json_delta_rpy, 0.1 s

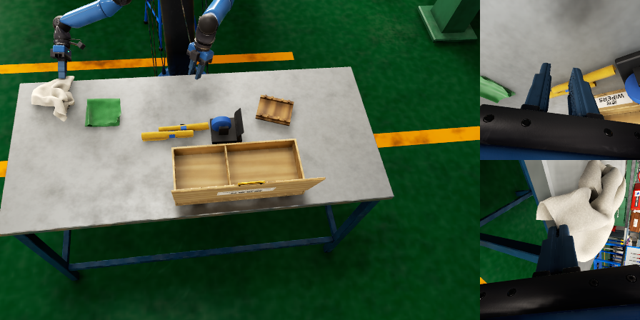R 259 -540 868, 85 -12 -50, 50 -7 86, 2. L 420 22 997, 26 -28 -93, 74 67 0, 26. Base. Camera 1534 -88 2312, -46 15 -88, 18 98 8

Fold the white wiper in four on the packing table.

{"right": {"position": {"x": 2.3, "y": -0.5, "z": 7.8}, "rotation": {"roll": -0.9, "pitch": 1.4, "yaw": 0.0}, "grip": 0.00}, "left": {"position": {"x": 1.4, "y": 0.0, "z": 1.8}, "rotation": {"roll": 0.4, "pitch": -0.3, "yaw": -1.5}}}
